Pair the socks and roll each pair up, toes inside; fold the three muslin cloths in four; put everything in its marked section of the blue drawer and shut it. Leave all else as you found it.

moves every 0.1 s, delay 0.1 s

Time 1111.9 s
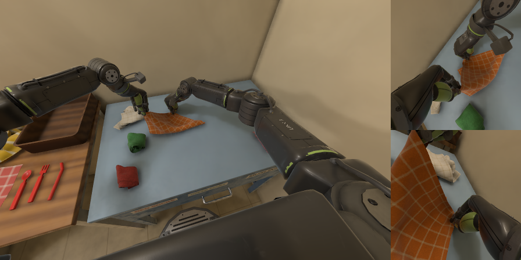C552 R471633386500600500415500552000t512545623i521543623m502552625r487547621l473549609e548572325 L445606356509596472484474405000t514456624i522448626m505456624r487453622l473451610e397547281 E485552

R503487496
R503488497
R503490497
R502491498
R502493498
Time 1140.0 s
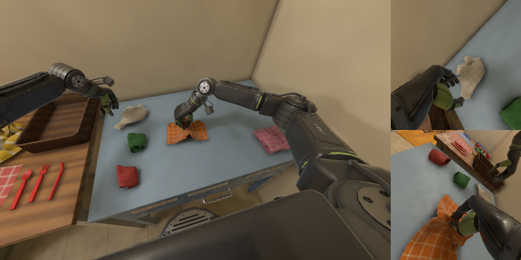C552 R489624353500600500402500480000t516537624i522550626m507550625r488547622l472549609e576573322 L407607362502599486509486401037t515480624i521427625m504427625r487426622l473425610e387548271 E485552

R501485499
R501488499
R500491499
R500494499
hold
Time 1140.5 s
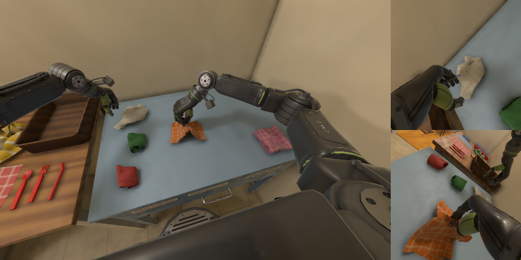C552 R489618352500600500402500480000t516537624i522550626m507550625r488547622l472549609e576570322 L407607362502599486509486401037t515480624i521427625m504427625r487426622l473425610e387548271 E485552

hold
R501499499
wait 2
R501497499
R501494499500500499500
R500490499500501499500
R500487499500501499500
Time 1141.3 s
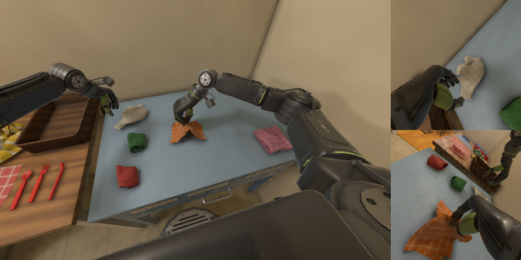C552 R489617352501600500402501480000t516537624i522550626m507550625r488547622l472549609e576569323 L407607362502599486509486401037t515480624i521427625m504427625r487426622l473425610e387548271 E485552

R503485500500502498500e500487503
R506483501500504497500e502487502
R509481503501506497500e504488501
R512481504501508497500
R515482504500510496500
